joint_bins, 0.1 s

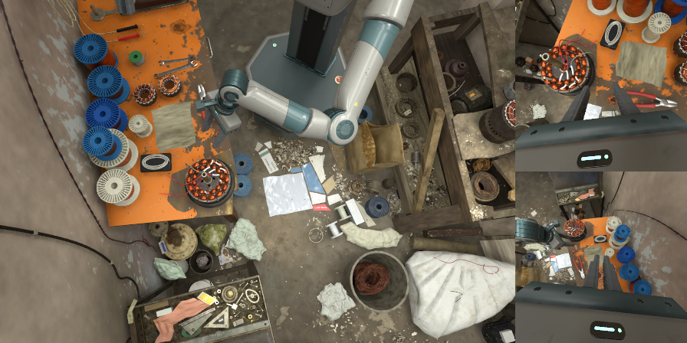R joints 114 58 -70 114 -82 94 -140, 571 -287 1190, 51 20 -83, 34 -94 -2, 10. L joints 64 12 -60 100 -132 99 44, 666 -34 846, 38 -18 -91, -43 -90 0, 56. Torso joints 598. Camera 892 283 1897, -19 -12 -97, -52 85 0

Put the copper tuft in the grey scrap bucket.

128 128 128 128 128 128 128 20 123 129 124 129 125 124 127 112 128
